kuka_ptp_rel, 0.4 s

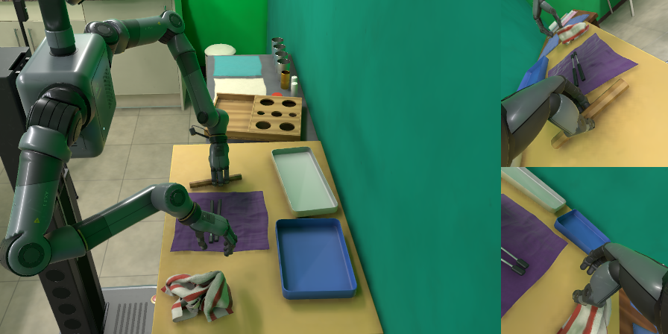R joints -19 48 -28 132 1 -62 50, 410 -238 109, 1 -1 -100, 100 -1 1, 44, tips 17 16 123, 26 77 125, 6 77 125, -15 77 121. L joints 64 65 -107 109 110 -17 -58, 420 165 16, 0 0 -100, -7 100 0, 17, tips 17 -24 124, 25 -59 125, 6 -57 125, -13 -55 121. Torso joints 786. Base. Camera 425 -1170 1077, 7 80 -60, 100 -8 1

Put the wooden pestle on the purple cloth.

R: PTP_REL {A1 -0.30, A2 -0.04, A3 -0.06, A4 0.00, A5 -0.36, A6 0.26, A7 0.09}
R: GRIP(44.2)
L: PTP_REL {A1 5.98, A2 3.95, A3 -3.06, A4 6.00, A5 -1.13, A6 -0.05, A7 4.12}
L: GRIP(2.5)
L: SET_index({index_x 0.0, index_y 1.3, index_z 0.0})
L: SET_middle({middle_x 0.0, middle_y 1.0, middle_z -0.7})
SET_torso({t1 1.5})
